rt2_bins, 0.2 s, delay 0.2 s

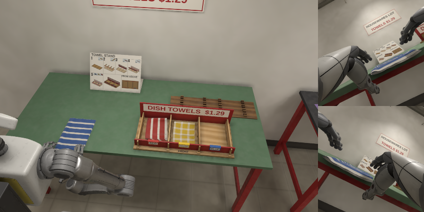R 418 -85 9, 81 20 -55, 56 0 83, 90, tips 10 -2 134, 25 104 135, 6 105 135, -11 105 132. L 417 78 9, 81 -20 -55, -56 0 -83, 91, tips 10 2 134, 25 -105 136, 7 -105 135, -11 -105 131. Base. Camera -464 -684 1363, 71 7 -70, 11 -99 1

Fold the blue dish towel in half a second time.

0 139 129 128 128 120 128 32 128 128 128 128 128 128 128 128 128 128 128 128 138 127 127 129 121 127 30 128 128 128 128 128 128 128 128 128 128 128 128 128 128 128
